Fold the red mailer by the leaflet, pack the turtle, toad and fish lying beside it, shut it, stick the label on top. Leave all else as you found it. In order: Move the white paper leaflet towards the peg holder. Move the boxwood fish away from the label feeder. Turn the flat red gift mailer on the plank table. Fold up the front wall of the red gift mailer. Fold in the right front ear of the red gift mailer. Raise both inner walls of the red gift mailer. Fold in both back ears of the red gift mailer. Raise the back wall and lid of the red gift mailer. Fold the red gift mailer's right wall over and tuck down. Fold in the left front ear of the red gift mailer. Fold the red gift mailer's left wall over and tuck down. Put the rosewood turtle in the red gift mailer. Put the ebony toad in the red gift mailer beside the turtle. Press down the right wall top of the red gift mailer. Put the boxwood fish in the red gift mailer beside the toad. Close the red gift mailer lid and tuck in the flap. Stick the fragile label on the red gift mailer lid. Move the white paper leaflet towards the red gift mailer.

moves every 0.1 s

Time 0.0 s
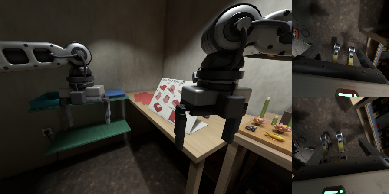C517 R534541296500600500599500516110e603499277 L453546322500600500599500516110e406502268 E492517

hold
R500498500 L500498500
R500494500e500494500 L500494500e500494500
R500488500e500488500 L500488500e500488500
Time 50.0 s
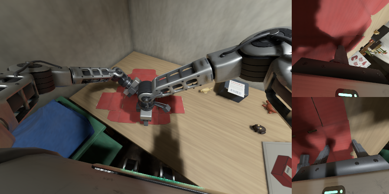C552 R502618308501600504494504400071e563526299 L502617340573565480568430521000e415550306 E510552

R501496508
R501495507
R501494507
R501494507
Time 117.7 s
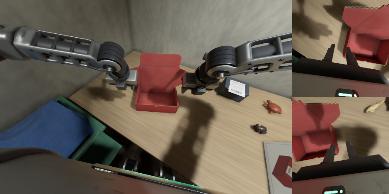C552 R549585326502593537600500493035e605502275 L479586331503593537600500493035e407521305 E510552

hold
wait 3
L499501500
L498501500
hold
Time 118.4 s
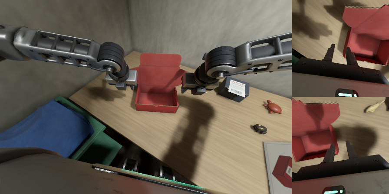C552 R549586326503593537600500493035e605502275 L479586331502593537600500493035e407521305 E510552

L500501500
hold
R502500499500501500540 L500500500
R515501498501502499540 L499498500499499499500
R531503498501503499540e523511481 L498496500498498498500
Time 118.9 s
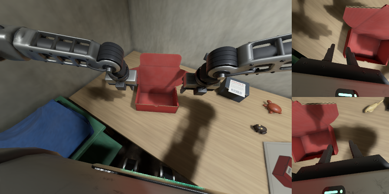C552 R552586325504593537600499492068e607503274 L479586331503593537600499494035e407521304 E510552

R545504498502503498514e532518471 L497494499497498498500
R553505496502504498500e534523464 L497493499496497497500
R556504496502505498500e531522461 L496492499496496497500
R556504497502505497500e527522460 L495491499495496497500
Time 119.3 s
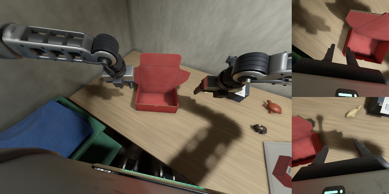C552 R573587324508591540599497486082e621511259 L477583330505595532600495499035e404520302 E510552

R556504497502505497500e522520460 L495491499495496496500
R556505496502505497500 L495490499495496496500
R555504497503505497500 L494490499494496497500
R556504497502505498500 L494490499494496497500
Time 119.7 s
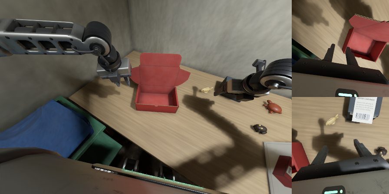C552 R598589323515589542597494478082e629519243 L475578330509597524599490505035e400519300 E510552

R556505496502505498500 L495491499495495496500
R555505496502505497500 L495491499495495496500
R555505496502505497500 L495490499495496496500
R556504497502505498500 L495490499494496496500
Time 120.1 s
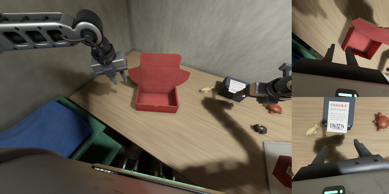C552 R619591322520588543596492472082e631523232 L473574329513597518598485512035e397519297 E510552

R556504497502505498500 L495490498494496496500
R555504497503505497500 L495490499495496497500
R555505497503505497500 L495491499495496497500
R556505497502505497500 L496491499495496497500
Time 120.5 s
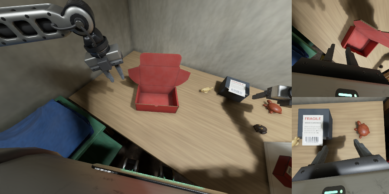C552 R647593321527585545593490464082e632526227 L471569329518598511596480521035e395519294 E510552

R555504497502505497500 L497492499496497497500
R552504497502505498500 L497493499497497498500
R545503497502504498500 L497495500497497498500e498496497
R534502499502503498500 L498496500497498498500
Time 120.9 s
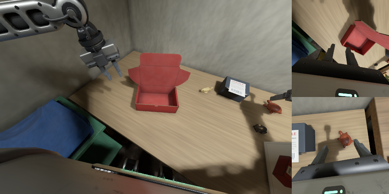C552 R669595320532583545590488457082e631526230 L469566329521598506594478526035e393518293 E510552

R519501499501502499500
L499499500
hold
hold
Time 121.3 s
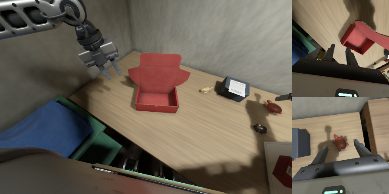C552 R674595320534582545589488456082e631526231 L469566328522597505594477527035e393518292 E510552

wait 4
L501499500
hold
L500500500
hold
hold
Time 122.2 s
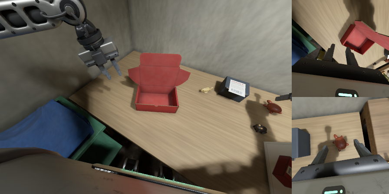C552 R674595320534582545589488456082e631526231 L469565328522597505594477527035e393518292 E510552

R502514502
R505527503
R506533505
R505532505
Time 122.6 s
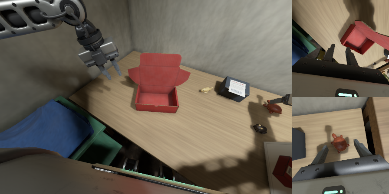C552 R676604321534583545589488456082e631528236 L469565328522597505594477527035e393518292 E510552

R503528504
R503522503
R502512503
R500503501
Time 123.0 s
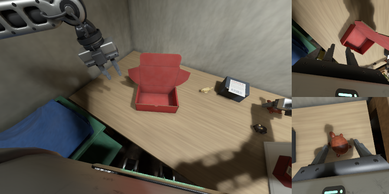C552 R677614322534583545589488456082e629532243 L469565328522597505594477527035e393518292 E510552

hold
hold
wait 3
R501499500
hold
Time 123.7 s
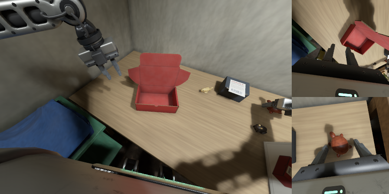C552 R677614323534582545589488456082e629532242 L469565328522597505594477527035e393518292 E510552

hold
hold
R499500500500500500460
R499500500500500500460
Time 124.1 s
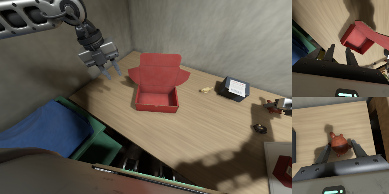C552 R677614323534582545589488456053e629532242 L469565328522597505594477527035e393518292 E510552

R500500500500500500460
R501500500500500500490
R500500500500500500490
R500500500500500500490
hold
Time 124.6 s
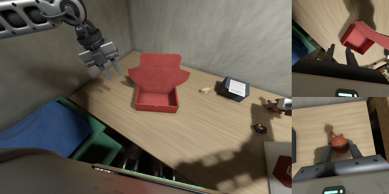C552 R677614322534582545589488456051e629532242 L469565328522597505594477527035e393518292 E510552

hold
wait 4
R500485500
R498470500
R488461499
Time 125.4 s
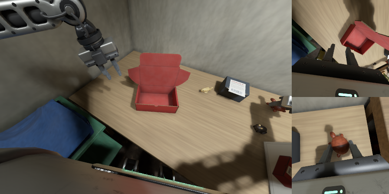C552 R677607322534582545589488456051e630530239 L469565328522597505594477527035e393518292 E510552

R476462498
R464470497
R455480497500501500500
R450485498
